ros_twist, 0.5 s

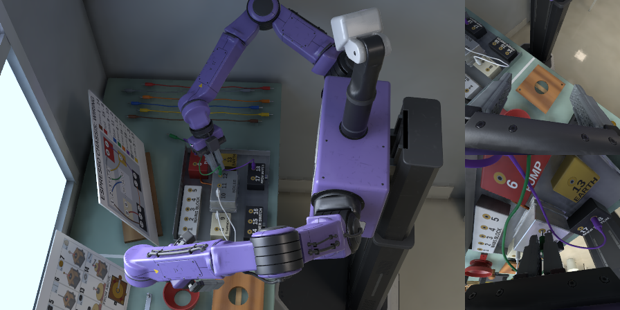R 412 -56 107, -33 33 -89, -71 -71 0, 10. L 361 323 249, -59 -39 -71, -55 83 0, 94. Base. Camera 164 906 1624, 11 -55 -83, -99 -15 -3

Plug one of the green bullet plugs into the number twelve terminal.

right_twist: {linear: {x: 0.000, y: -0.001, z: -0.003}, angular: {x: 0.00, y: 0.00, z: 0.00}}
right_gripper: {position: 0.000}
left_twist: {linear: {x: 0.000, y: 0.000, z: 0.000}, angular: {x: 0.00, y: 0.00, z: 0.00}}
left_gripper: {position: 0.094}
cmd_vel: {linear: {x: 0.000, y: 0.000}, angular: {z: 0.000}}
